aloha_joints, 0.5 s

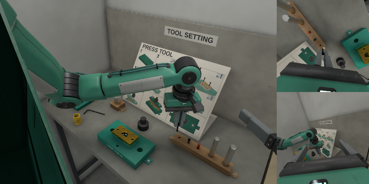R joints 6 15 -18 116 -102 50 -49, 526 -20 316, 39 92 -7, 92 -40 -5, 110. L joints 23 27 -35 100 35 -102 94, 534 212 103, 2 0 -100, -85 53 -1, 9. Torso joints 863. Base. Camera 150 -91 555, 47 68 -56, 82 -57 0
[0.402, 0.464, -0.606, 1.740, 0.604, -1.781, 1.642, 0.08, 0.101, 0.265, -0.312, 2.021, -1.781, 0.875, -0.847, 1.00, 0.863, 0.000, 0.000, 0.000]

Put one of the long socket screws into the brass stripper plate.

[0.280, 0.618, -0.519, 1.973, 0.693, -1.836, 2.042, 0.00, 0.101, 0.264, -0.312, 2.020, -1.782, 0.874, -0.847, 1.00, 0.863, 0.000, 0.000, 0.000]
